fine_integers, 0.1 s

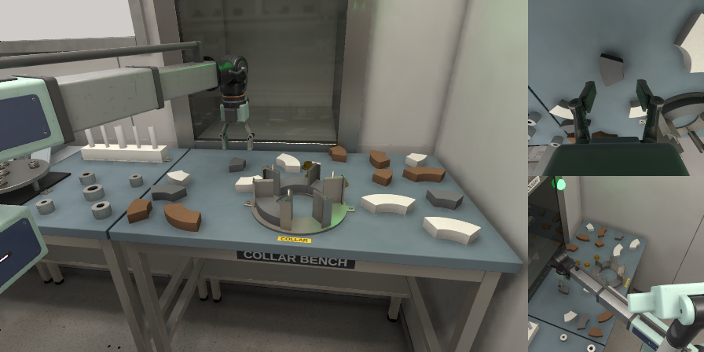R 336 749 837, 0 -1 -100, 100 -7 0, 66. Base. Camera 563 -109 1174, -15 88 -45, 99 15 -4
33556,74925,83684,22925,21402,-39,6621,0,0,0

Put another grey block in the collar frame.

32764,75447,81884,22372,22048,-79,6621,0,2,0
